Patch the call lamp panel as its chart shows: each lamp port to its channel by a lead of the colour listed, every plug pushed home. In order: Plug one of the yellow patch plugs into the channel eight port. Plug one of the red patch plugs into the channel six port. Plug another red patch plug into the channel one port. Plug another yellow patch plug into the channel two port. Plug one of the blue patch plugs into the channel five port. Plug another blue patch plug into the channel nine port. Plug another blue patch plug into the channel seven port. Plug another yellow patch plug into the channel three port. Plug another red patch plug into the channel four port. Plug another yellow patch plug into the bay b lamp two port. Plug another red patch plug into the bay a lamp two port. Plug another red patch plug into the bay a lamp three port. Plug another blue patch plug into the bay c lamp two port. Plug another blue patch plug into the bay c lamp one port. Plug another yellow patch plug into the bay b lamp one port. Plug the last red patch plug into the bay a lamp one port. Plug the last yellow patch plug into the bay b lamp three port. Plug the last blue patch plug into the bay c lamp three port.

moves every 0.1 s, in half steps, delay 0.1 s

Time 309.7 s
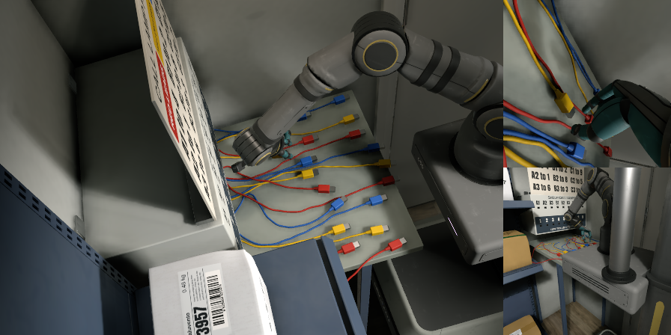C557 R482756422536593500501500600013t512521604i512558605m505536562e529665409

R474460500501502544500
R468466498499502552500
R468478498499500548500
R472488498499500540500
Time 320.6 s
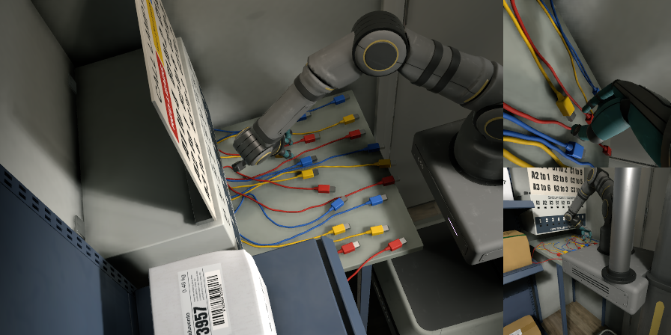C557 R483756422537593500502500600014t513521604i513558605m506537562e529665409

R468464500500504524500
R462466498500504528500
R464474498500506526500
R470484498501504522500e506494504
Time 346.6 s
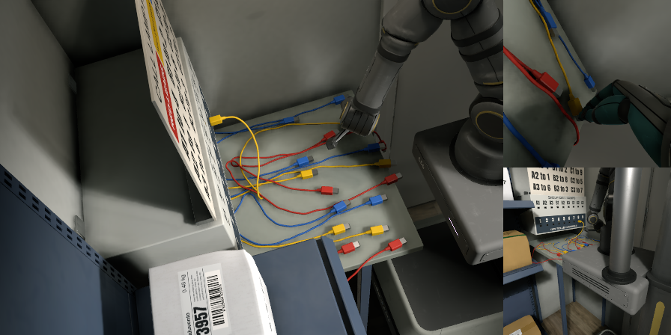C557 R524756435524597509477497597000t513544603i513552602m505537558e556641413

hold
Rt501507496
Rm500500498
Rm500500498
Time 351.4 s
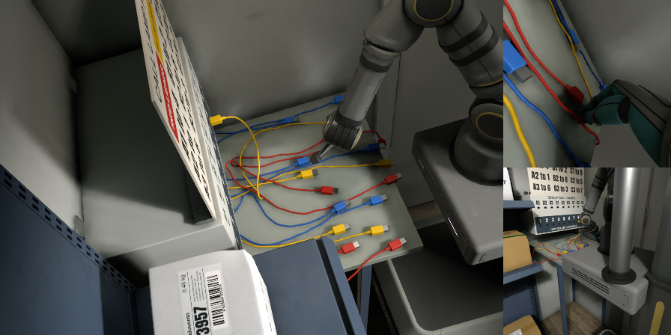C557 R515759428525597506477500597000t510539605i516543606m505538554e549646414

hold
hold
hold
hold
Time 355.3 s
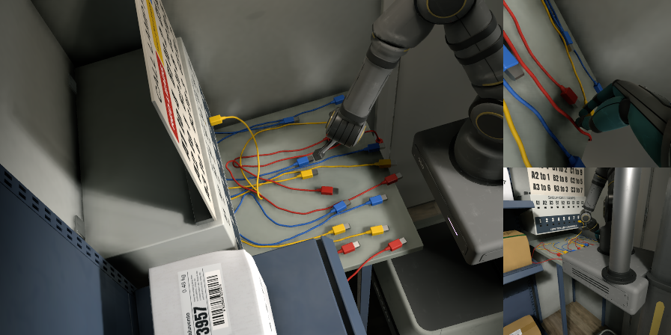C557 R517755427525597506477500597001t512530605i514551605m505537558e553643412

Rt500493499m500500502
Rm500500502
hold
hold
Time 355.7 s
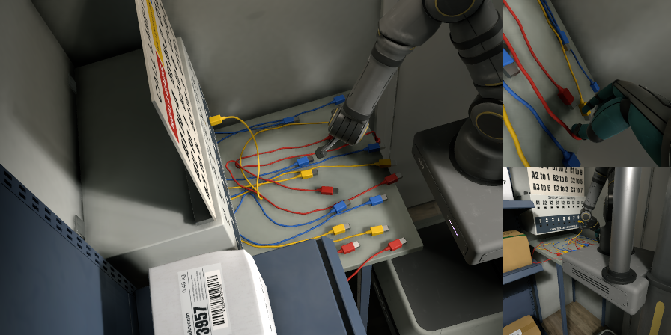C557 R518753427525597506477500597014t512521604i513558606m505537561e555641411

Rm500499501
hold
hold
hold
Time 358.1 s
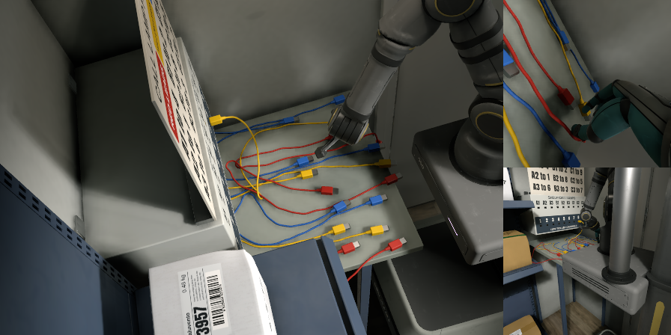C557 R518753427525597506477500597014t513521604i513558606m505537562e555641411

R486482533
R486478531
R490480525
R493486516
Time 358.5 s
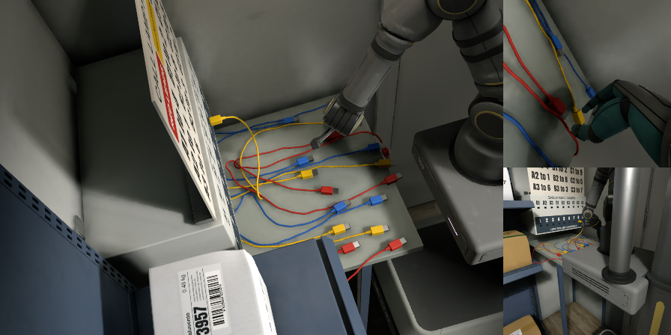C557 R516751432525597506477500597014t513521604i513558606m505537562e557640411

R497492508
hold
hold
hold
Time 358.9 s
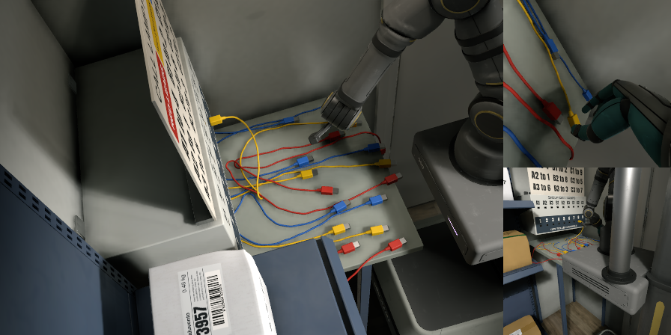C557 R516749434525597506477500597014t513521604i513558606m505537562e558640411

hold
hold
hold
hold
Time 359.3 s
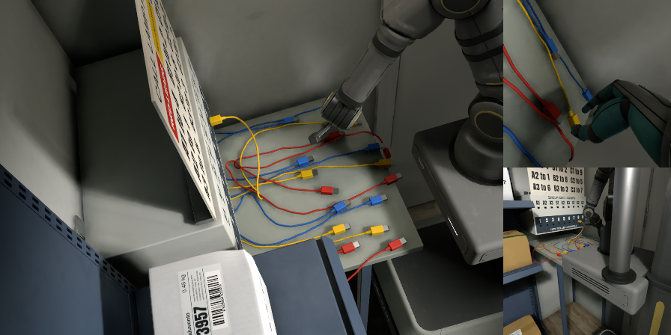C557 R516749433525597506477500597014t513521604i513558606m505537562e558640411

hold
hold
hold
hold
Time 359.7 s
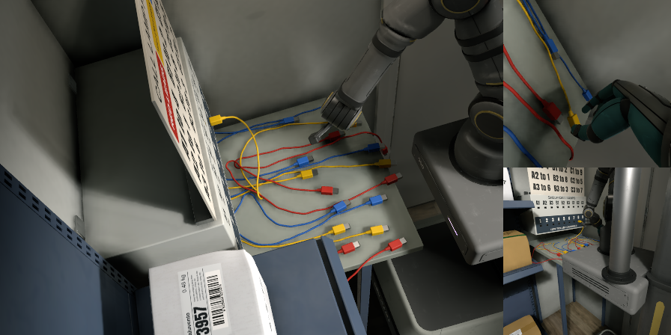C557 R516749433525597506477500597014t513521604i513558606m505537562e558640411

hold
hold
hold
hold
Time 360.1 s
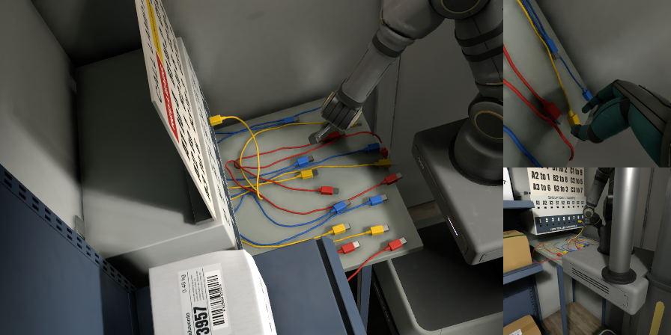C557 R516749433525597506477500597014t513521604i513558606m505537562e558640411

hold
hold
hold
hold
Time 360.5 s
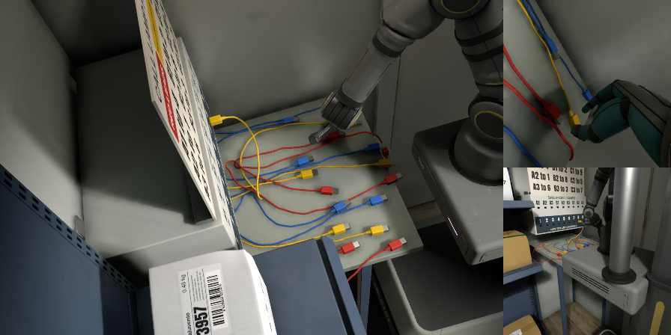C557 R516749433525597506477500597014t513521604i513558606m505537562e558640411

hold
hold
hold
hold
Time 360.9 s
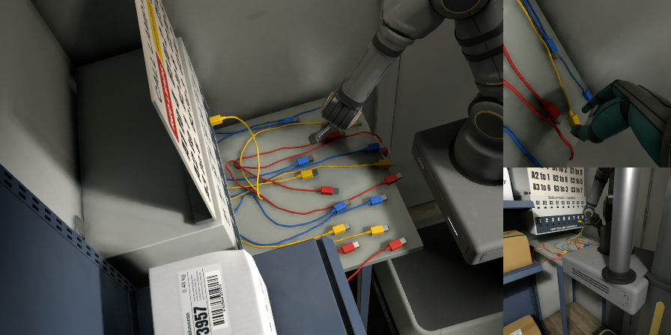C557 R516749433525597506477500597014t513521604i513558606m505537562e558640411

hold
hold
hold
R500500494
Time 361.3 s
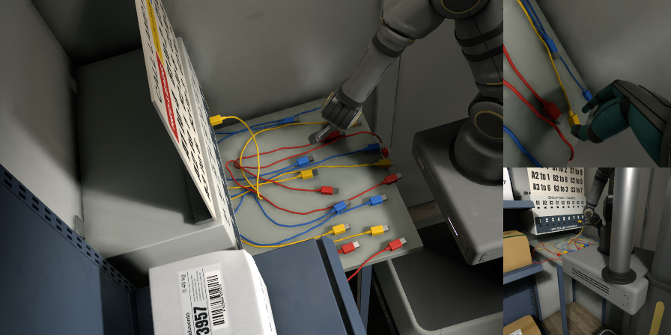C557 R516749433525597506477500597014t513521604i513558606m505537562e558640411

R503502488
R506506476
R510510467
R512516465
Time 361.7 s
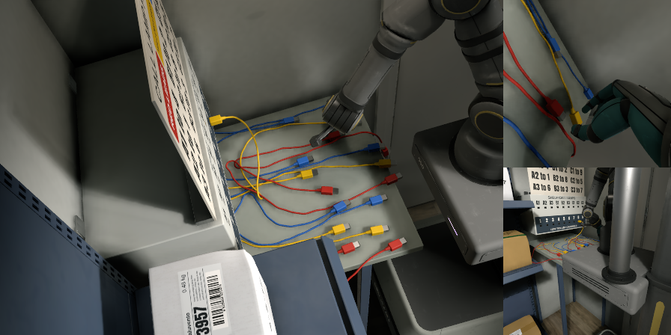C557 R516750431525597506477500597014t513521604i513558606m505537562e558640411

R510518471
R507516480
R503510490
hold
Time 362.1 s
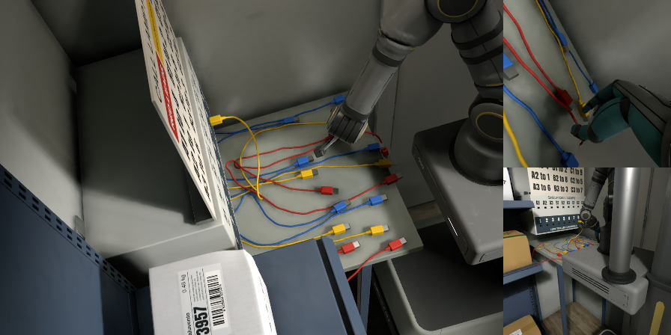C557 R518752427525597506477500597014t513521604i513558606m505537562e556640410

hold
hold
R500506496
R500510494t500502500i500496499
R500510494t500504500i500493499
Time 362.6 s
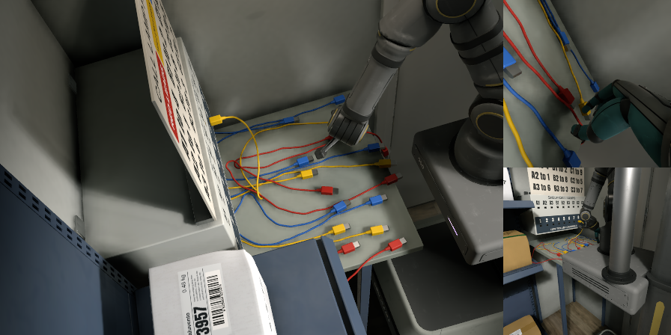C557 R518753426525597506477500597014t512521604i513558606m505537562e555641410

Rt500504500i500494500
Rt500504500
Rt500504500i500496500
R500500500i501495500
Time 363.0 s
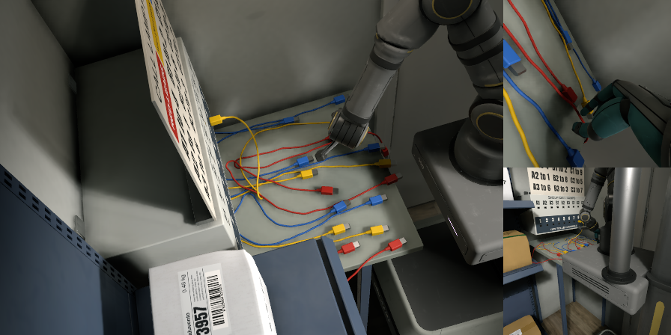C557 R518754426525597506477500597006t513525604i513551606m505536562e554642410

Rt500504500i501495500
Rt500504500i501495500
Rt500504500i501495499
Rt500504500i501495499
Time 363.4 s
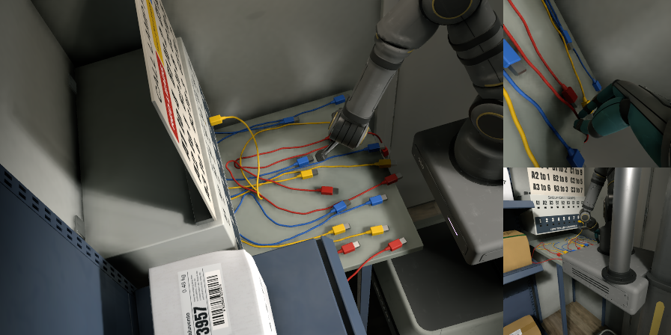C557 R518754426525597506477500597000t513530604i514546606m505536562e554642410

Rt500504500i500496499
Rt500504500
Rt500505500i500497499
Rt500505500
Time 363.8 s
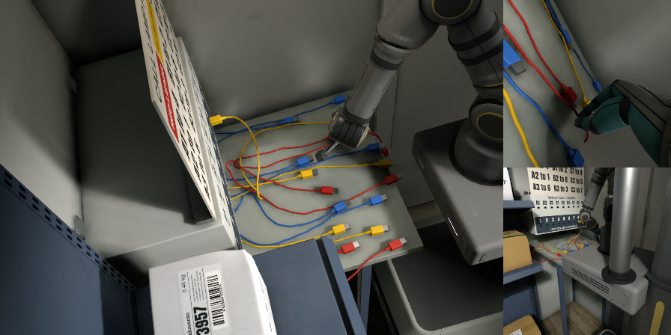C557 R518754426525597506477500597000t513533605i514543605m505536562e554642410

Rt500506499
Rt500508499
hold
hold
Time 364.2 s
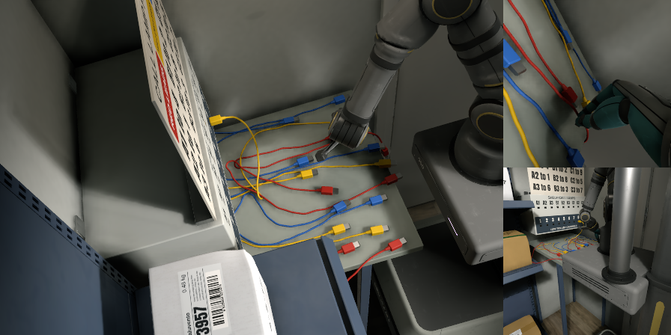C557 R518754426525597506477500597000t512535606i514544605m505536562e554642410

Rt501508498i500498499
Rt501512497i501493498m500500499
Rt502516495i502488496m500500497
Rt502518493i503484493
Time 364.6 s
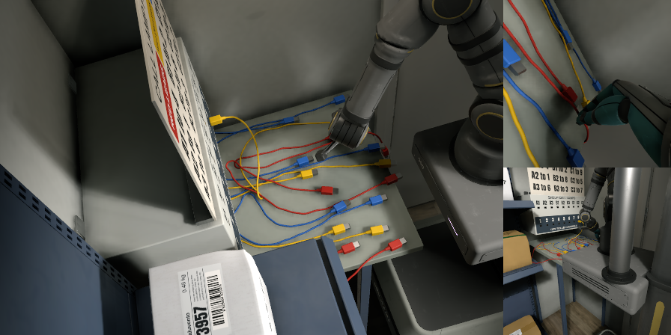C557 R518754426525597506477500597000t512538605i514546606m505537562e554642410

Ri503483493m500500497
Rm500500497
hold
Rm500500497
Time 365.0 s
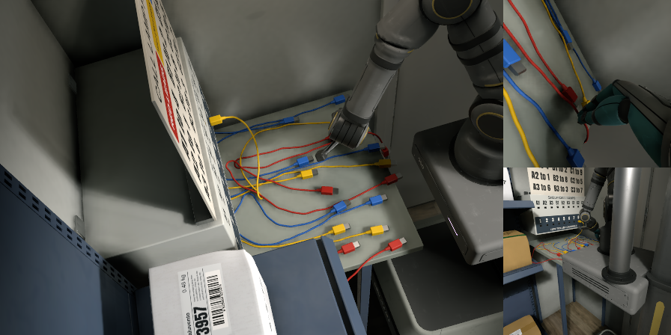C557 R518754426525597506477500597000t511539605i515545606m505538558e554642410

hold
Rm500500498
Rm500500498
Rm500500498
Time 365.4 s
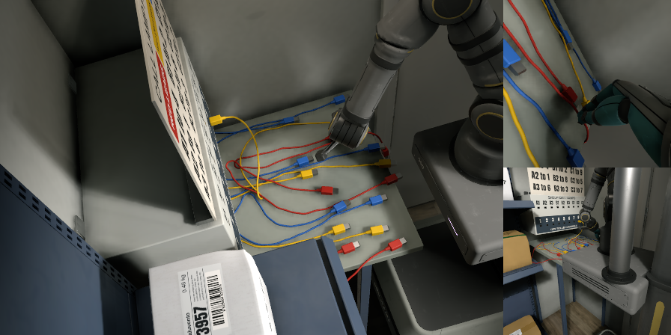C557 R518754426525597506477500597000t510539604i515545606m505538556e554642410

Rm500500498
Rm500500498
hold
Rm500500498
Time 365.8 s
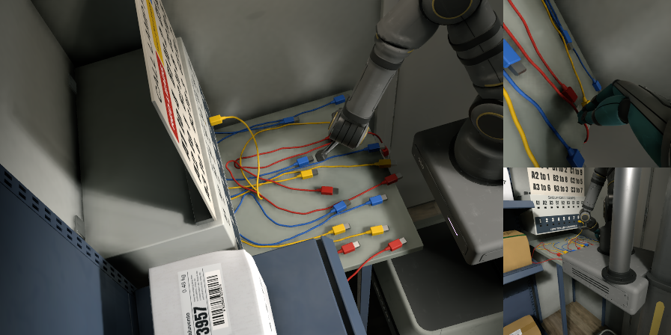C557 R518754426525597506477500597000t510539604i515545606m505538555e554642410

hold
hold
hold
hold
hold
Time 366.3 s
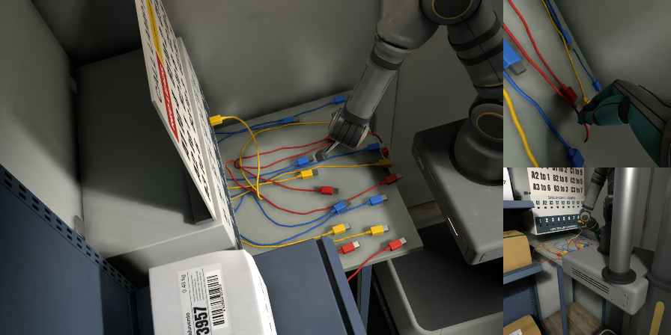C557 R518754426525597506477500597000t510539604i515545606m505538553e554642410

hold
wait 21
R498500504t503513495i501487494m500499500
R497500508t503506498i500491497m500500502
R497500512t502494500i499502499m500499504
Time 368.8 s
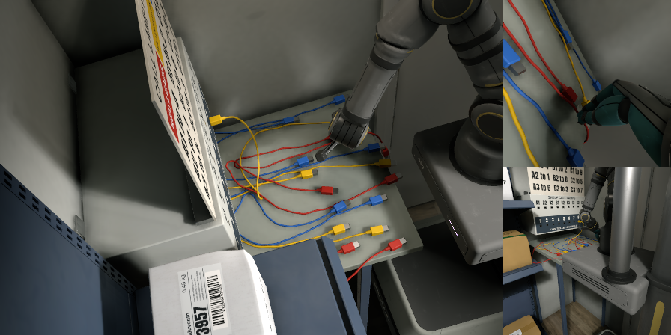C557 R518754426525597506477500597000t510539605i514545606m505538554e554642410

R497500512t502487500i499510500m500499507
R497500510t502486499m500499507
Rm500499503
Rm500500502
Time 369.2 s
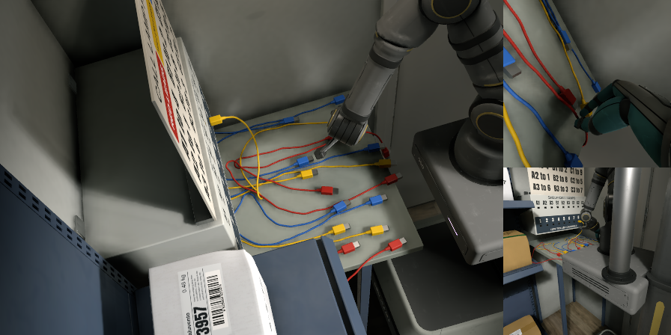C557 R518754427525597506477500597003t512529605i513551606m505537560e554642411

Rt500498500
R500504500m500500501
R500508500e495508510
R498516502
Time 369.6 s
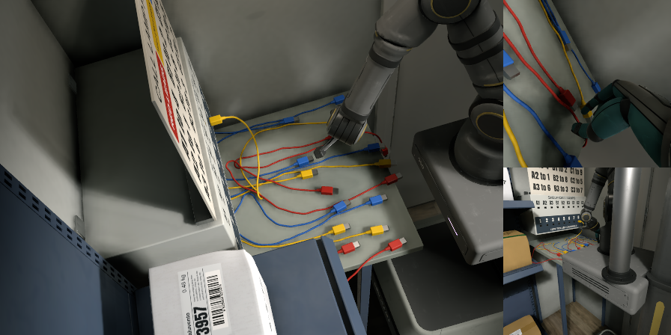C557 R518754428525597506477500597010t513523604i513555606m505537562e554642411

R498520504
R498520504
hold
hold
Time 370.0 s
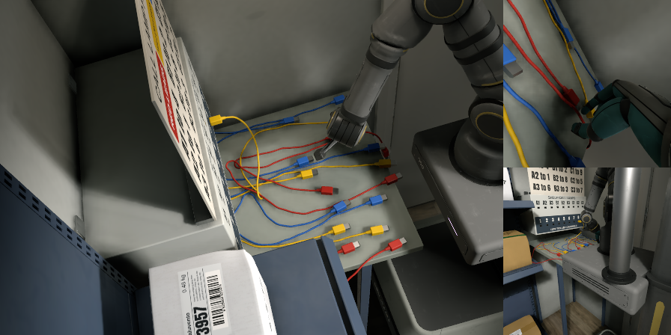C557 R518757428526597506477500597010t513523604i513555606m505537562e552644413

R498502500
Ri500501499
hold
hold
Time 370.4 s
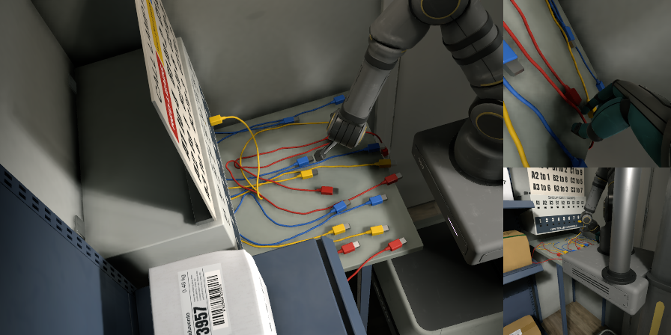C557 R518758428525597506477500597010t513523604i513555606m505537562e552644414

hold
R501496492i500501500
R501492486
R503484484
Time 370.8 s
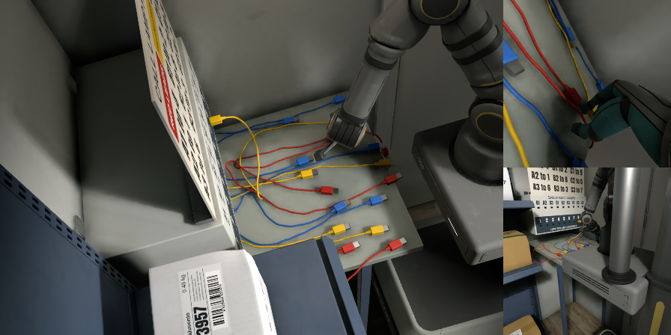C557 R518758428525597506477500597010t513523604i513555605m505537562e552644414

R501480486
R501484492
hold
hold
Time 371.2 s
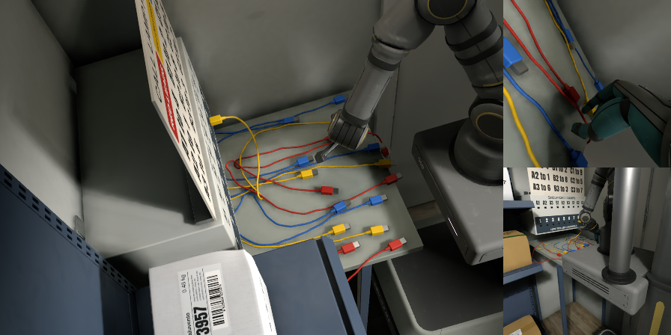C557 R518755426525597506477500597011t513523604i513556605m505537562e553643412

Rt500502500i500499500
Rt500505500i500497500
hold
Rt500504500i500497500
